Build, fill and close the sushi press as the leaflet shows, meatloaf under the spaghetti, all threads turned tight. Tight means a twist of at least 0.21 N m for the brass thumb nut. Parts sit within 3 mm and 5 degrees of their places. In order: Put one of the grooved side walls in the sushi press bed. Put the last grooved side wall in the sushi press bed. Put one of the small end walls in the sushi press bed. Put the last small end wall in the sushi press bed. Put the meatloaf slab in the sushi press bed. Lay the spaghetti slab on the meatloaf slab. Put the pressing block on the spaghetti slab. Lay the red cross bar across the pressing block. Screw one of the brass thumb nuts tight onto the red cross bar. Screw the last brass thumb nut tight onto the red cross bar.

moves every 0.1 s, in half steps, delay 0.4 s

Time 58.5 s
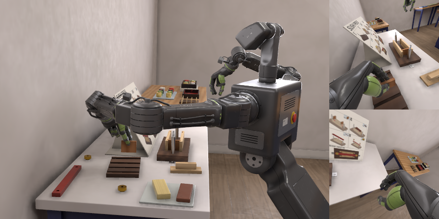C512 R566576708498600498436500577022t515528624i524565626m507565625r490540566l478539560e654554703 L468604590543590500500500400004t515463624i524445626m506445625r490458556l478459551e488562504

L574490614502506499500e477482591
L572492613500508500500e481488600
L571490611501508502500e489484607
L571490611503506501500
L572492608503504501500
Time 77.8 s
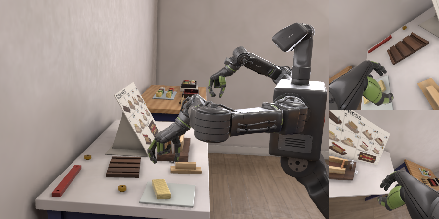C512 R563576692499600498419500558022t515528624i524565626m507565625r490540566l478539560e649554710 L502613556501600500599499512060t515491625i524415626m507415625r490460566l478461559e534561482

L498526494
hold
hold
hold
hold
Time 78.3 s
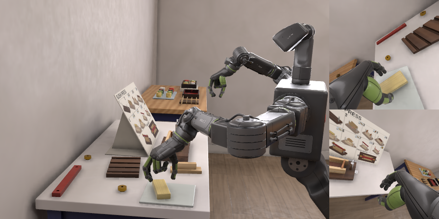C512 R563576692499600498419500558022t515528624i524565626m507565625r490540566l478539560e649554710 L499620534501600501599499516060t515491625i524415626m507415625r490460566l478461559e551564465

hold
hold
L501498502
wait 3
L501508497t500495500i500504500m500505500
L499518496500502500500
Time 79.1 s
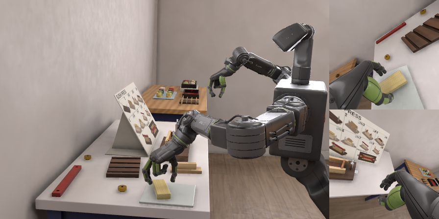C512 R563576692499600498419500558022t515528624i524565626m507565625r490540566l478539560e649554710 L499621534501600501599499517060t515491625i524415626m507415625r490460566l478461559e551564466

L499522496i500504500m500505500
L501520497t500496500i500505500m500505500
L502514499t500496500i500505500m500505500
L502506499t500496500i500505500m500505500
Lt500496500i500506500m500505500
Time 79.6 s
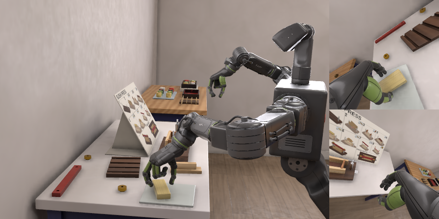C512 R563576692499600498419500558022t515528624i524565626m507565625r490540566l478539560e649554710 L499624534501600501599499516053t515487625i524419626m506420625r490460566l478461559e551565465

Lt500496500i500506500m500505500
Lt500499500i500501500m499500500
Lt500495499i500502499m500501499r500500499l501500499
Lt500492499i500503499m500502499r500500497l501500497
hold
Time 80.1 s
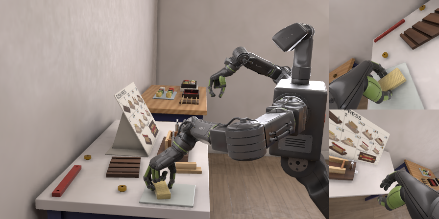C512 R563576692499600498419500558022t515528624i524565626m507565625r490540566l478539560e649554710 L499626533501600501599499516042t515483625i524426626m506426625r490460566l478461559e551566465

Lt500492499i499504500m500504500r500500497l500500497
L500498500i499505499r500500497l500500498
L501494502m500504499l500500498
L506476508t501493499i500504499r500500497l501499498
L516456523
L537458562500504500500
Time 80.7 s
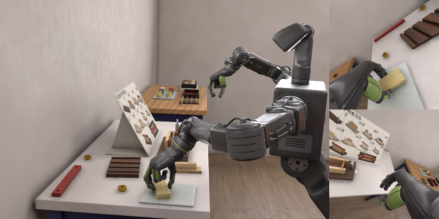C512 R563576692499600498419500558022t515528624i524565626m507565625r490540566l478539560e649554710 L499626533501600501599499516040t515481624i524427626m506427625r490460563l479461556e551566465

L557470597500506500500r499499499l500499499e427490560
L565478613500506500500e413486586
Re504496499 L566482615500508500500e411488604
L566482615500510500500r500499499l500500499e417490623
L568480613500510500500e426484636
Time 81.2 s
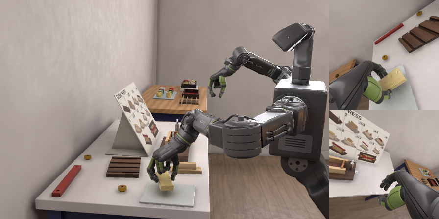C512 R563576692499600498419500558022t515528624i524565626m507565625r490540566l478539560e649554710 L503620540501600501599499515039t515481624i524427625m506427625r491460559l479460554e547564468

L569478615500510500500e438458647
L566478615500508500500e460422658
L560478616502508499500e484412654
L554480618501510497500e504430648
L539478624500510500500e513458636
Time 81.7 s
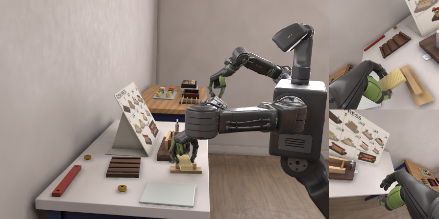C512 R563576692499600498419500558022t515528624i524565626m507565625r490540566l478539560e649554710 L522615571500600500600499507039t515481624i524427625m506427625r490458558l478459552e525561499

L518478626500510500500e518484618
L490478623502510499500e520498593
L460478619502510499500e518502572
L431482605503508501500
L414484593503508501500
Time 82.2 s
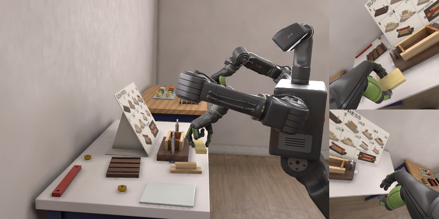C512 R563576693499600498419500558022t515528624i524565626m507565625r490540566l478539560e649554710 L537610603500600500600500499039t515481624i524427625m506427625r490458558l478459552e522543540

L411486578501508502500
L422490566e510534539
L449512539e502550528
L476532514e496552512
L490524500e496534505
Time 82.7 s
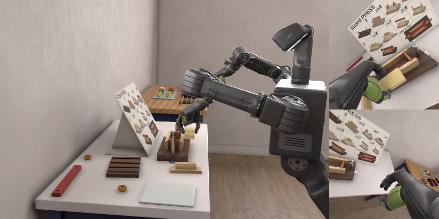C512 R563576692499600498419500558022t515528624i524565626m507565625r490540566l478539560e649553710 L525605635502600499600498491039t515481624i524427625m506427625r490458558l478459552e527544559

L498508497
hold
hold
hold
hold
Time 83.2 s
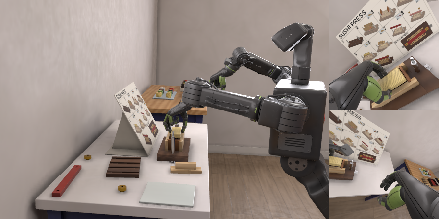C512 R563576692499600497419501558022t515528624i524565626m507565625r490540566l478539560e649554710 L514609645501600499599499489039t515481624i524427625m506427625r490458558l478459552e528554566

L499498496
L500498493
hold
hold
hold
L500498500
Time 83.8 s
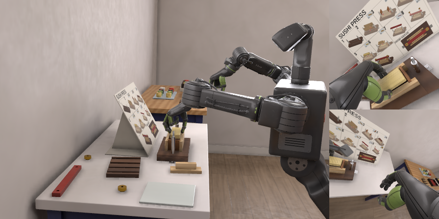C512 R563576692499600497419501558022t515528624i524565626m507565625r490540566l478539560e649554710 L514609645501600500599499489039t515481624i524427625m506427625r490458558l478459552e528555565

L498500501497502499500e503510508
L497502499e501520504
L499504498e499522503
L501504497e501514504
L501502497500500500500
L502502496
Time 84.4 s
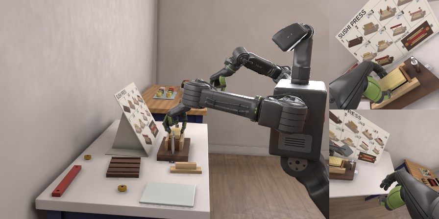C512 R563576692499600498419500558022t515528624i524565626m507565625r490540566l478539560e649554710 L513610645501600499599499489039t515481624i524427625m506427625r490458558l478459552e527555566

hold
hold
hold
L501494497t500496500i500502500m500502500
Lt500499500i500501500m500501500
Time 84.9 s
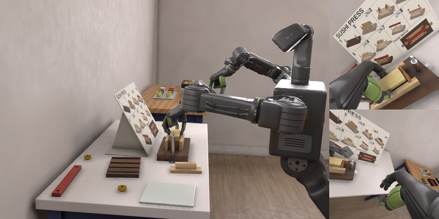C512 R563576692499600498419500558022t515528624i524565626m507565625r490540566l478539560e649554710 L513611645501600498599499488039t515481624i524427625m506427625r490458558l478459552e527559566

L502492499t500502500i500498500m500498500
L502490499t500504500i500496500m500496500
L502474499t500508500i500491500m500491500r500500502l500500502
L504456492500502500500t500506500r500501504
L513444467500514500500t500503500l500502505
L524448440500530500500r500500504
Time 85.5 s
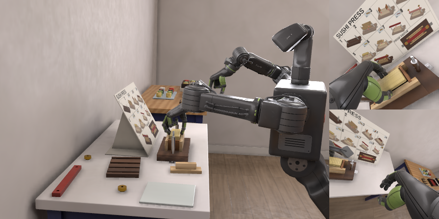C512 R563576692499600498419500558022t515528624i524565626m507565625r490540566l478539560e649554710 L513611645501600498599499488043t515483625i524426625m507426625r490458558l478459552e527558566

L531472421500546500500r500499503l500500503
L534498416502558499500r500500502l501500502e470504385
L534514416501564497500r500500502e478512379
L534516419499564498500
L531518418499564498500r500501501l500500501
